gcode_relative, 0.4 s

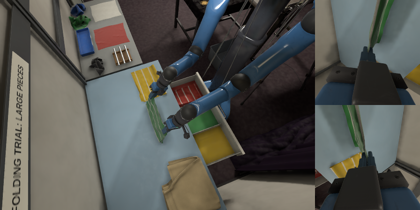R 645 -236 976, 48 -25 -84, 74 -40 54, 6. L 758 -25 975, 48 -25 -84, -74 40 -54, 4. Base. Camera 923 109 1826, -28 -30 -91, -67 74 -4

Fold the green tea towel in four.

T1 G91 G1 X-26.2 Y13.8 Z-18.2 A-1.3 B-2.3 C0.0 S0.0
T2 G91 G1 X-26.9 Y13.7 Z-18.5 A-1.3 B-2.2 C0.1 S5.9
